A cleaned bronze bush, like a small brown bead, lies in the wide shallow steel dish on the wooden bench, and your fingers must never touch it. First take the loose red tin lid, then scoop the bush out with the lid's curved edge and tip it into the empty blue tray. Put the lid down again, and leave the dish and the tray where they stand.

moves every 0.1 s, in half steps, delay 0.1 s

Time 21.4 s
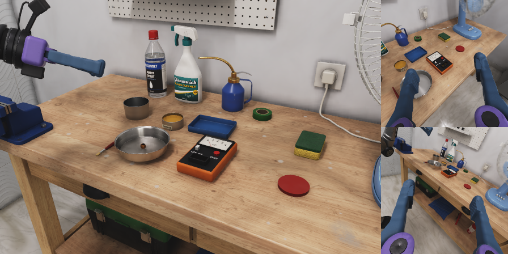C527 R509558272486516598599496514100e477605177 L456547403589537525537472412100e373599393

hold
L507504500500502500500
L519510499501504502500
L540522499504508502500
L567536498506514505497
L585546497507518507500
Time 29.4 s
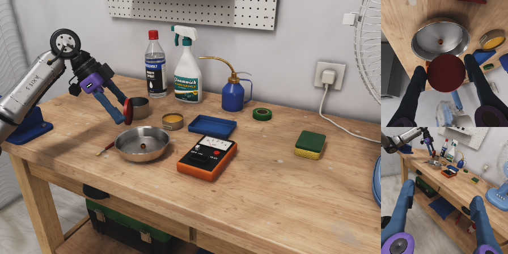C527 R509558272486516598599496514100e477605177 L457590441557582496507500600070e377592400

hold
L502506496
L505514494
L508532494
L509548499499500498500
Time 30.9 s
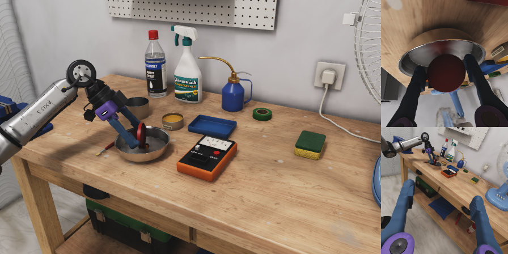C527 R509558272486516598599496514100e477605177 L466607439559581496507500600070e379599395

L528500498
L528498498
L529500497
L529500497
L523500499
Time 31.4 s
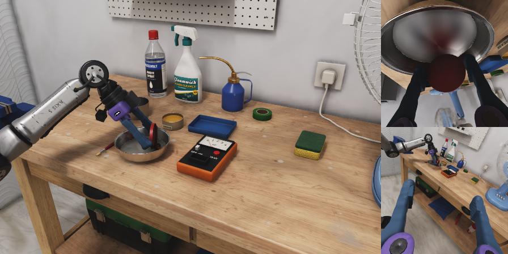C527 R509558272486516598599496514100e477605177 L473607439559581495507500600070e383598397

L514500500
L510498500
L509500499
hold
L506500498
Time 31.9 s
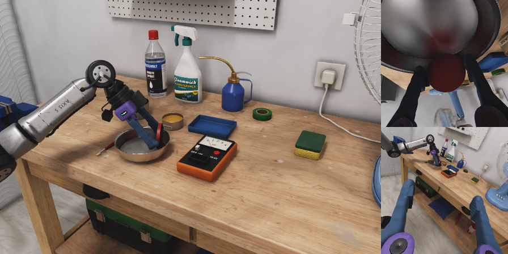C527 R509558272486516598599496514100e477605177 L476607438559581496507500600070e386597398

L506494498499500496500
L504490499
L504488499499500496500
L504488499499500496500
L503498501499500496500
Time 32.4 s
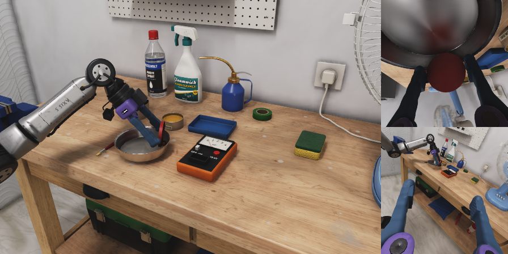C527 R509558272486516598599496514100e477605177 L478605438562579495507500600070e387597398

L500508500499500496500
L498514501500500493500
L498512501500500490500
L497508499499500484500
L499506498497500475500
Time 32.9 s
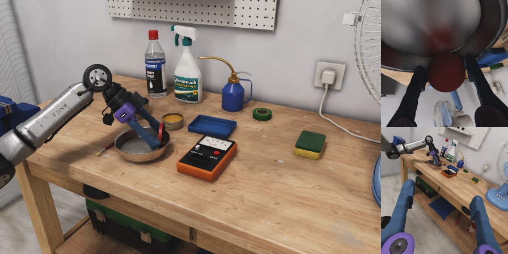C527 R509558272486516598599496514100e477605177 L478607438567574495507500600070e386600395

L500504500498500472500
L498502501498500472500
L500502500499500474500
L503498501497500475500e509530467
L504490499499500477500
